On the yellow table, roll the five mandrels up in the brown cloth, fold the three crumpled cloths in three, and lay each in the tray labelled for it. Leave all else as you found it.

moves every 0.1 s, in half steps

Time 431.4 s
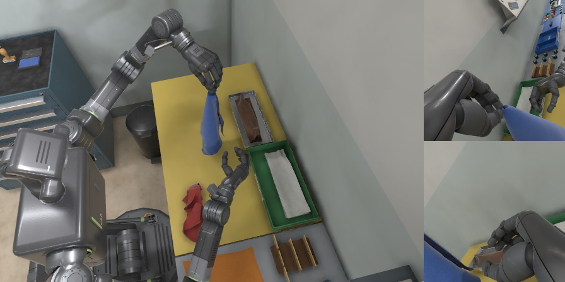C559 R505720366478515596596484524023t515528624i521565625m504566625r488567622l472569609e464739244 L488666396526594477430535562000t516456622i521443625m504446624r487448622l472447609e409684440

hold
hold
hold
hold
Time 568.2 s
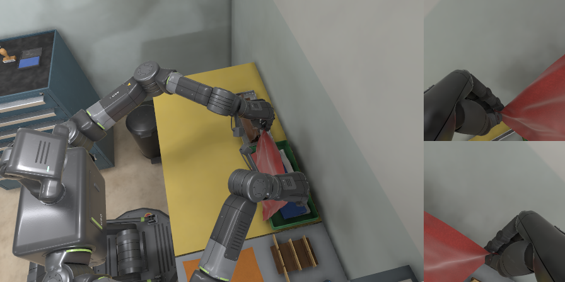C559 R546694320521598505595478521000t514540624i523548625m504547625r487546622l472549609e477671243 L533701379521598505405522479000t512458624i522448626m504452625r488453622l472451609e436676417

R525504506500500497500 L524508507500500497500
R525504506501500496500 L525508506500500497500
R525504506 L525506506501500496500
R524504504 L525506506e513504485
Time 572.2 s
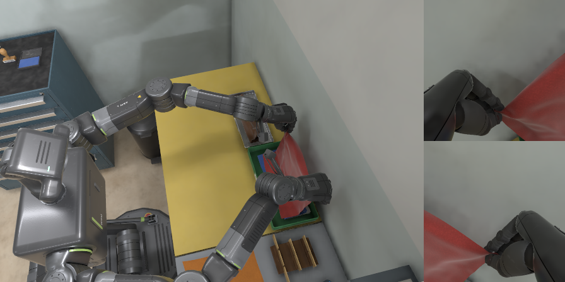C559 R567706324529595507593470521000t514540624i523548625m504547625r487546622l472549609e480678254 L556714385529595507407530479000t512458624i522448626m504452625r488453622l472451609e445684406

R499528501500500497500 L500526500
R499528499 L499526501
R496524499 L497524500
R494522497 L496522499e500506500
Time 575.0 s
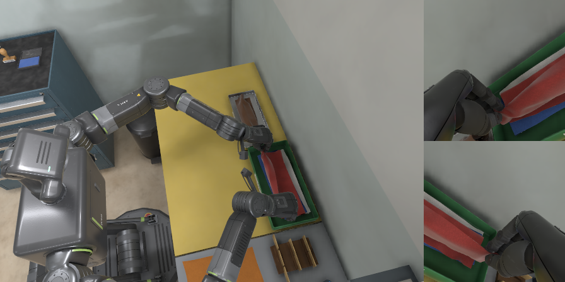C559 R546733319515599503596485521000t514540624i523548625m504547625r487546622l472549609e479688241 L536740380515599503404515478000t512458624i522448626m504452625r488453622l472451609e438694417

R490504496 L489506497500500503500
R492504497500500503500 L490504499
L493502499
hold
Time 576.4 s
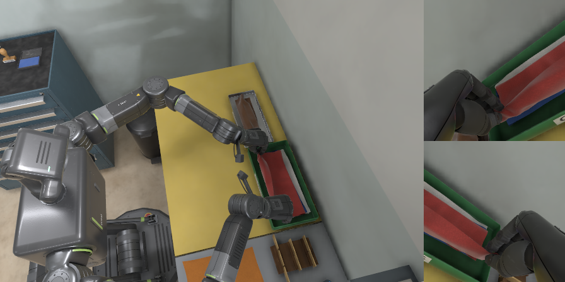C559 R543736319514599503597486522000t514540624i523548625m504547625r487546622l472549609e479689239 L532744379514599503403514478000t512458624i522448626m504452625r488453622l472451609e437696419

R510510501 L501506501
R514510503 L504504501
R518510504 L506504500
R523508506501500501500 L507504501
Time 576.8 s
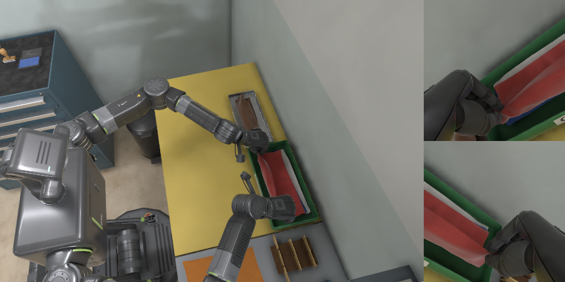C559 R546738319514599503597486522000t514540624i523548625m504547625r487546622l472549609e479691241 L533745379513599503403513478000t512458624i522448626m504452625r488453622l472451609e437696418

R524510507 L510504501
R524508507499500501500 L510504501499500501500
R523510506499500501500 L510504501
R523510506 L508502503
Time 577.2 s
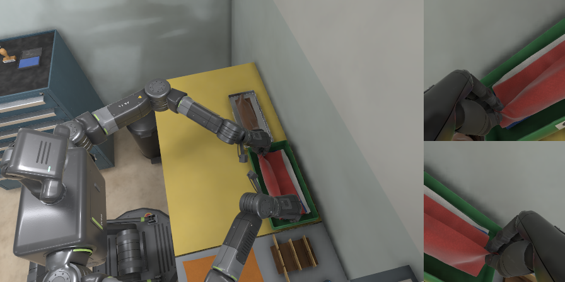C559 R550740320513599502597487522000t514540624i523548625m504547625r487546622l472549609e480692245 L535747380512599502403512478000t512458624i522448626m504452625r488453622l472451609e438697416

R523510506 L508502503
R523508506 L511502503
R523508506500500500500 L513502504
R523510503 L514502503501500501500
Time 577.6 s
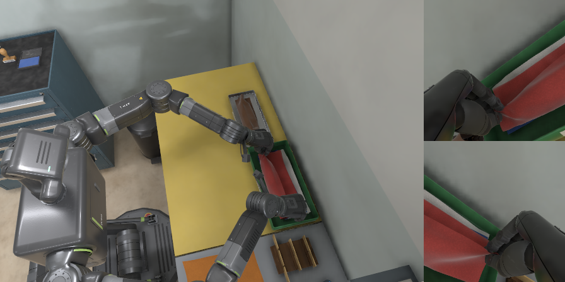C559 R556743322512599502597488522000t514540624i523548625m504547625r487546622l472549609e481693250 L538747380512599502403512478000t512458624i522448626m504452625r488453622l472451609e440698415

R523510506 L516502504
R523508506 L517502503
R521508504500500500500 L516502504500500500500
R520508506 L514502503
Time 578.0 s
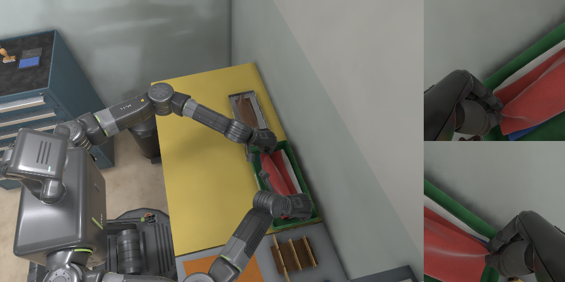C559 R560745323512599502597488522000t514540624i523548625m504547625r487546622l472549609e481695254 L541748381511599503403511478000t512458624i522448626m504452625r488453622l472451609e441698412

R517508503 L513500502
R513508504500500500500 L511500503499500501500
R510508501500500503500 L507502501
R506508503499500504500 L504502501499500504500
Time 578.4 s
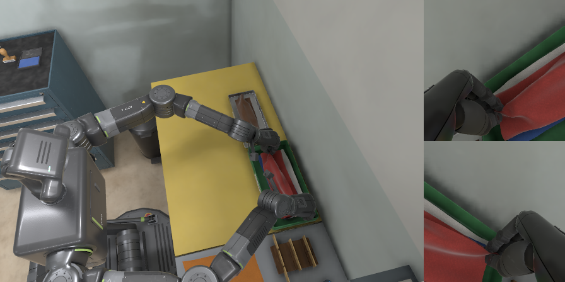C559 R563747324511599502597489522000t514540624i523548625m504547625r487546622l472549609e481696258 L544749382510599502403510478000t512458624i522448626m504452625r488453622l472451609e443699410

R503506500499500507500 L503502500499500507500
R501504499497500508500 L504500501499500510500
R501502499499500510500 L501500501499500510500
R500502500497500508500 L500498500497500508500
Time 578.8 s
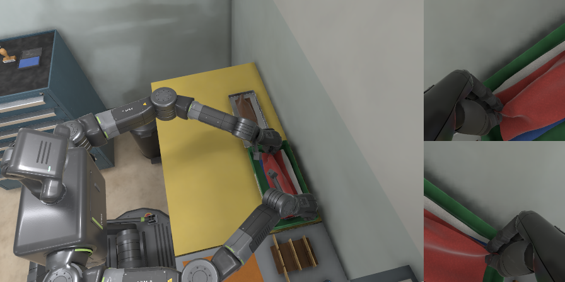C559 R564749324505600501597495522000t514540624i523548625m504547625r487546622l472549609e481696262 L545750382504600501402505478000t512458624i522448626m504452625r488453622l472451609e445699407

R500502500499500507500 L500498500499500507500
R499500501499500507500 L500498500500500506500
L499498499
R497498500
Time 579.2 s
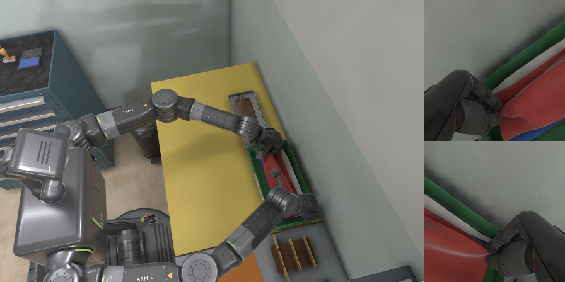C559 R565750324500600500598500522000t514540624i523548625m504547625r487546622l472549609e481696266 L545750382500600500402500478000t512458624i522448626m504452625r488453622l472451609e446698404

hold
hold
L497496500499500499500
L497496500500500497500e497494503
L497494500501500493500
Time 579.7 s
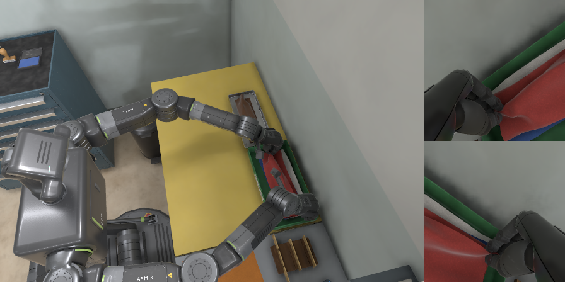C559 R565750324500600500598500522000t514540624i523548625m504547625r487546622l472549609e481696266 L545750382501600500402501478000t512458624i522448626m504452625r488453622l472451609e446698405

L496492499501500490500
L496490499502500487500
L494490500503500486500
L496490501504500484500
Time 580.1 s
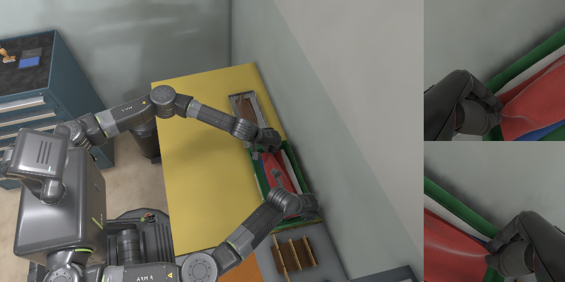C559 R565750324500600500598500522000t514540624i523548625m504547625r487546622l472549609e481696266 L545749382509600501403509478000t512458624i522448626m504452625r488453622l472451609e444697408

L496492499504500484500
L497492500504500484500
L496494499503500483500
L497496500504500482500
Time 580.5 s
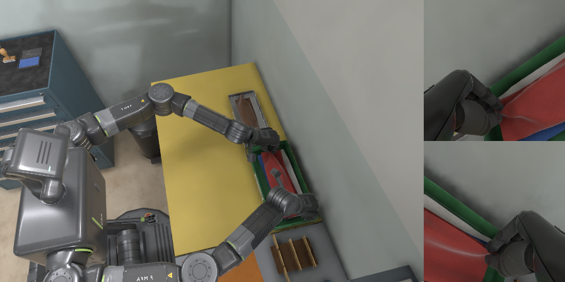C559 R565750324500600500598500522000t514540624i523548625m504547625r487546622l472549609e481696266 L545747382519598504404520479000t512458624i522448626m504452625r488453622l472451609e441698412

L496498499504500482500
L497498497503500480500
L499498499504500479500
L499500499506500477500
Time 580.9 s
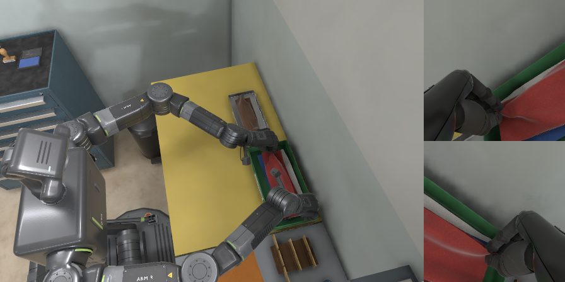C559 R565750324500600500598500522000t514540624i523548625m504547625r487546622l472549609e481696266 L545748382533594507408534479000t512458624i522448626m504452625r488453622l472451609e439701415

L499500499504500479500e490516507
L499498501504500482500
L500500500504500484500
L499502499
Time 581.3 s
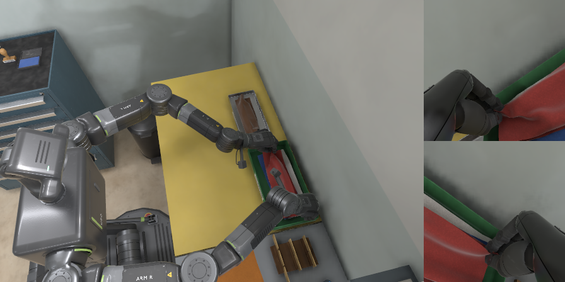C559 R565750324500600500598500522000t514540624i523548625m504547625r487546622l472549609e481696266 L546748383543590510412544481000t512458624i522448626m504452625r488453622l472451609e437704417

L499500499500500494500
L497500500
L496506499
L496506499
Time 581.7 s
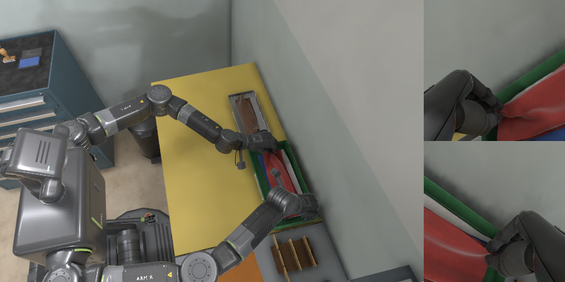C559 R565750324500600500598500522000t514540624i523548625m504547625r487546622l472549609e481696266 L546749382545589510414546481000t512458624i522448626m504452625r488453622l472451609e437705417

L496508499500500503500
L497506500
L497506497500500503500
L497504497500500503500
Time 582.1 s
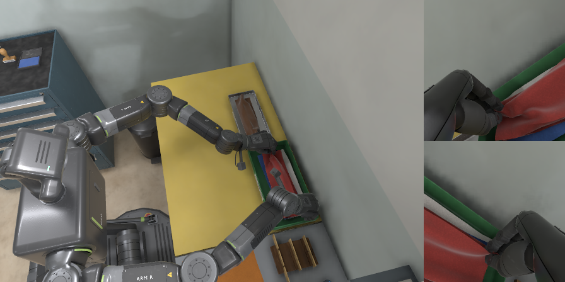C559 R565750324500600500598500522000t514540624i523548625m504547625r487546622l472549609e481696266 L546751382544589509413545481000t512458624i522448626m504452625r488453622l472451609e437706417

L497502497499500504500
L497500500
hold
hold
L499498499501500504500
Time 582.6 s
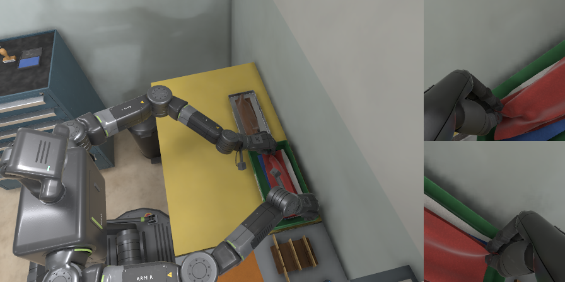C559 R565750324500600500598500522000t514540624i523548625m504547625r487546622l472549609e481696266 L545751382542590509412543480000t512458624i522448626m504452625r488453622l472451609e437706416

L499496499500498511500
L501496499500498517500
L500496500500498523500
L501498499500500525500
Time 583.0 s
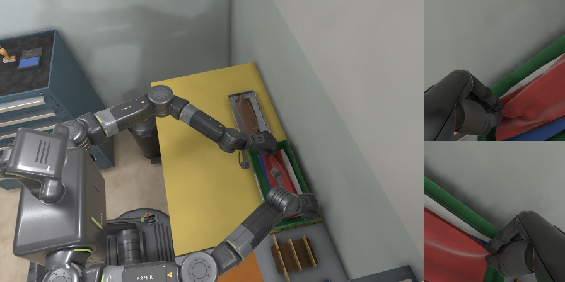C559 R565750324500600500598500522000t514540624i523548625m504547625r487546622l472549609e481696266 L545751382533594509408534479000t512458624i522448626m504452625r488453622l472451609e439703414

L501496499500498525500
L501498499500498525500e523476469
L500498497500498525500
L500498500501500521500
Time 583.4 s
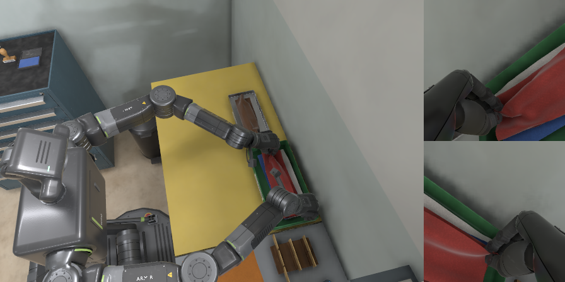C559 R565750324500600500598500522000t514540624i523548625m504547625r487546622l472549609e481696266 L545752382516598509404518478000t512458624i522448626m504452625r488453622l472451609e443699409

L499498499500500517500
hold
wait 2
L499496499
hold
